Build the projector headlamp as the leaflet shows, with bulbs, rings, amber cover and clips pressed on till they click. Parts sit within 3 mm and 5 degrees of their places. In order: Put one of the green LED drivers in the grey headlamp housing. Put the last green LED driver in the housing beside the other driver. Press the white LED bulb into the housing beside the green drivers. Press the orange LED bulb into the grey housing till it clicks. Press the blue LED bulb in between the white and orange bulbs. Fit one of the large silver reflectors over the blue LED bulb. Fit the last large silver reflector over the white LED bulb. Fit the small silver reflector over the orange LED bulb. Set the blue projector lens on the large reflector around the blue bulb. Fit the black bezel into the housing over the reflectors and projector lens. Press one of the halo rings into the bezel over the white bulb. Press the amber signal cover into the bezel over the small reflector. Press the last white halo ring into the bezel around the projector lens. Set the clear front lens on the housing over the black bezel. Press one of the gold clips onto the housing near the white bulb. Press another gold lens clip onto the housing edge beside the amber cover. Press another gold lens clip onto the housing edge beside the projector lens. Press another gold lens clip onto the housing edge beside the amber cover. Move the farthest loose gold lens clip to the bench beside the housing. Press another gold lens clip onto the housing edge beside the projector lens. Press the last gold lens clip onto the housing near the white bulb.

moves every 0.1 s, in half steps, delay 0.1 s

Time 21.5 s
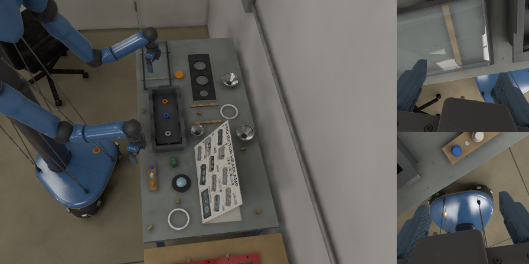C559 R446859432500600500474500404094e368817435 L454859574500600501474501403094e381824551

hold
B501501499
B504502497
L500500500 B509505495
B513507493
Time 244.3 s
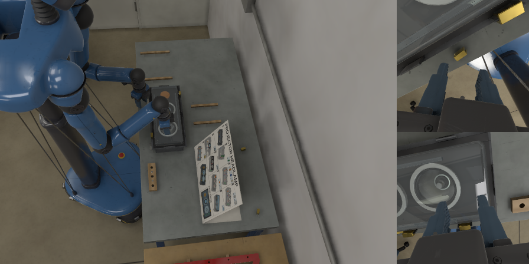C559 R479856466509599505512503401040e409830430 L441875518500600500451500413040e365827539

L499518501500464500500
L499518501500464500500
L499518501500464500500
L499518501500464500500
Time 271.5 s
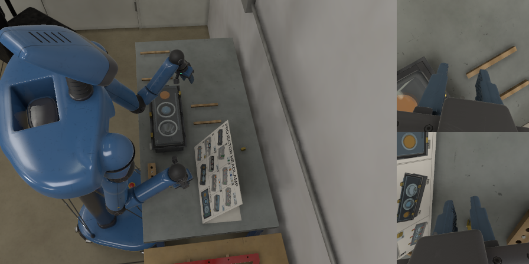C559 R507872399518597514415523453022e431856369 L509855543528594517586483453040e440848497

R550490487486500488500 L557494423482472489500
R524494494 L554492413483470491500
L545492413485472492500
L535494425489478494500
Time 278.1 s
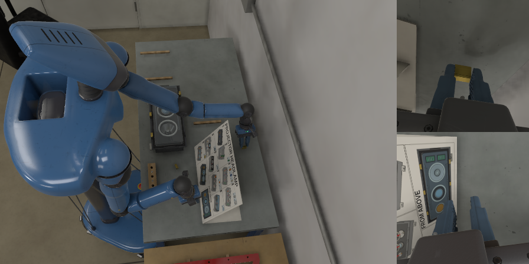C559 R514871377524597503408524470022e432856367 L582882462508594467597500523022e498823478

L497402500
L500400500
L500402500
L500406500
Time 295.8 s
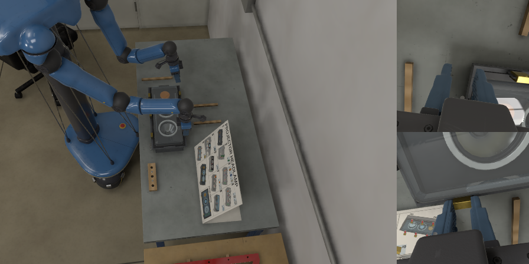C559 R502873472502600499489501599023e423825483 L490871560520598493511491401031e413853587

hold
hold
R490532501
R493522501
R496512501
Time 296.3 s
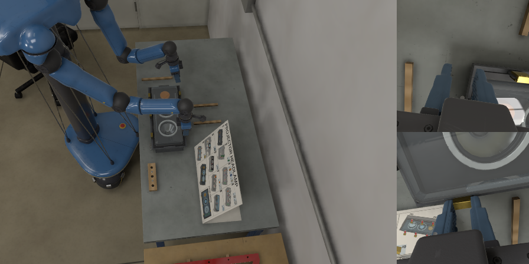C559 R502873472502600499489501599023e423825483 L490871560520598493511491401031e413853586

R499502501
R499500501
R499500501501500501510 L500498500
R499500501500500500508
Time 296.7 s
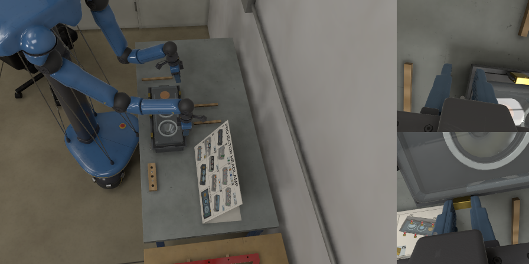C559 R502873472500600500489500599023e424825483 L491871560519598493511491401031e414853586

hold
hold
R500496500
R500476497
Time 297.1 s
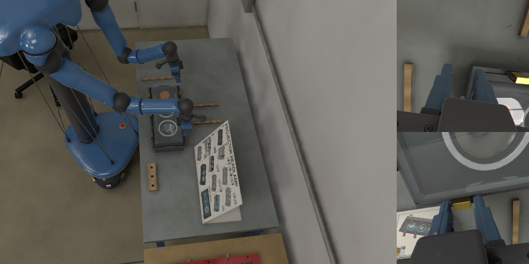C559 R502873472500600499489501599031e423825483 L491871560520598493511491401031e414853586

R500458492501500501539
R503454476
R505460458500500500500
R507468434
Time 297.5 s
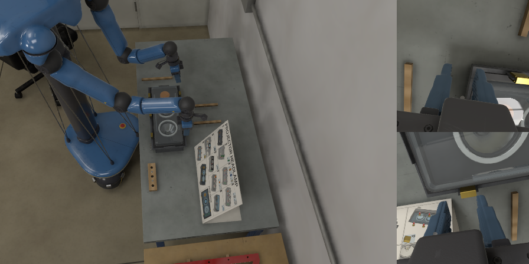C559 R503865469500600500489500599045e425823482 L491871560519598493511491401031e414853586

R511474414
R511476406
R511478409
R509480424
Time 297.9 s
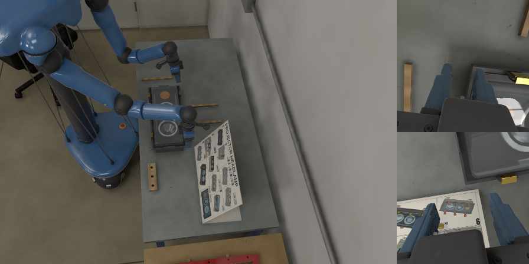C559 R505858448500600500489500599070e430812470 L491871560519598493511491401031e414853586

R507484445
R501492472
hold
hold
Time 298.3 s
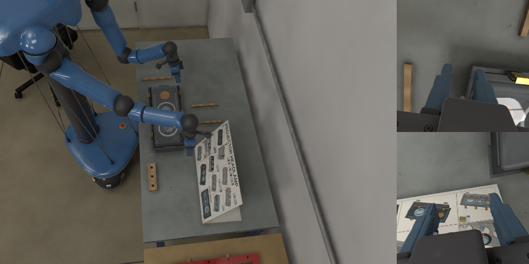C559 R506857440500600500489500599070e431808466 L491871560520598493511491401031e414853586

R501498501
hold
hold
L501482501497500494500
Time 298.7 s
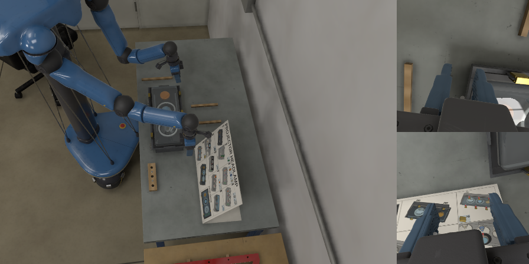C559 R506856440500600500489500599070e431808466 L491871560519598493511491401031e414853586

L501464507496500487539
L500458521499500484500
L498458537499502484500
L497460554501502483500
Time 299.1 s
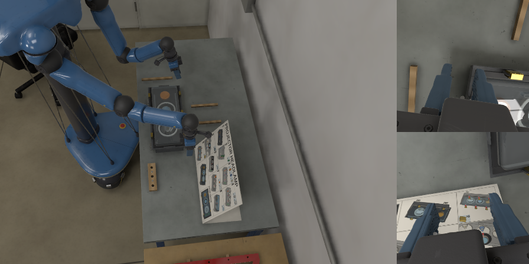C559 R506856440500600500489500599070e431808466 L491864563528596492509489401031e412854587

L497462565502500485500
L496470558502498487500
L497480544502500490500
L499490523
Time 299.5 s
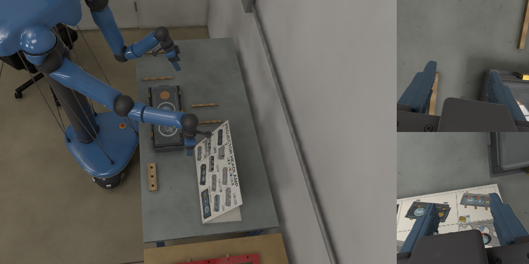C559 R506856440500600500489500599070e431808466 L490856575538592493508489401070e409855591

hold
hold
hold
hold
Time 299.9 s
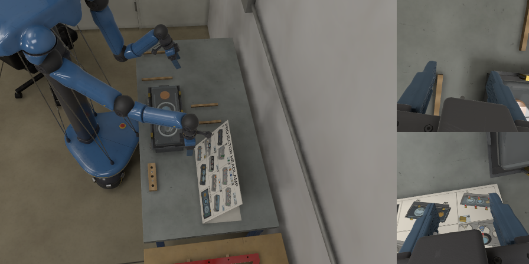C559 R506856440500600500489500599070e431808466 L490856577539592493507489401070e408855591

hold
hold
hold
hold
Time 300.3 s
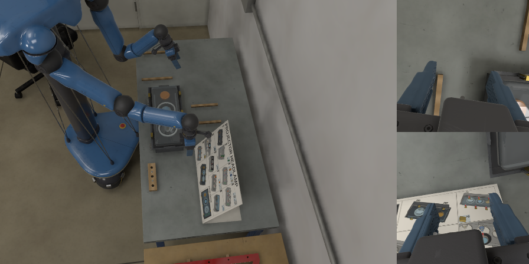C559 R506856440500600500489500599070e431808466 L490856577539592493507489401070e408855591

hold
hold
hold
hold
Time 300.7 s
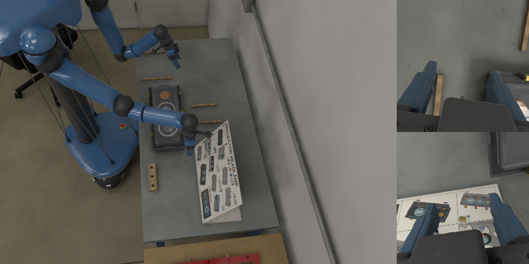C559 R506856440500600500489500599070e431808466 L490856577539592493507489401070e408855591

done
